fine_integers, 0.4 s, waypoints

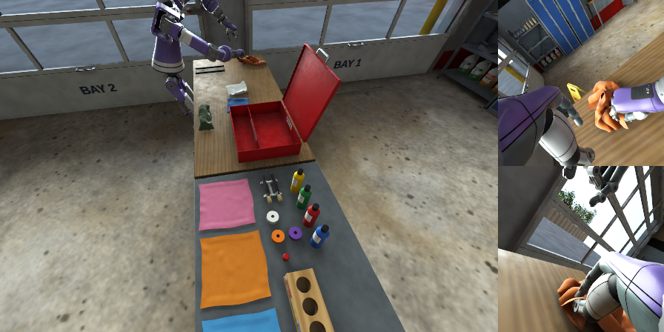R 543 125 900, 33 34 -88, 62 63 48, 0, tips 16 41 123, 17 54 124, 7 45 62, -10 43 56. L 482 203 1048, 0 0 -100, -99 11 0, 25, tips 15 -19 124, 15 -74 125, 6 -43 74, -10 -40 66. Base. Camera 262 -1851 1734, 10 64 -76, 98 -18 -2
54280,12466,89966,10910,26634,6804,0,1581,4071,12261,1740,5428,12390,674,4517,6247,-983,4281,5606,48201,20269,104847,-20968,23364,-49,2460,1483,-1921,12428,1532,-7444,12527,647,-4318,7432,-987,-3982,6644,0,0,0

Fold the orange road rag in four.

53687,11990,91972,10960,26769,6347,0,1690,5564,11659,1943,4026,11780,671,4523,6245,-979,4230,5618,48191,20266,104793,-20971,23368,-42,2447,1497,-1878,12429,1451,-7460,12524,642,-4293,7370,-987,-4005,6573,2,13,1
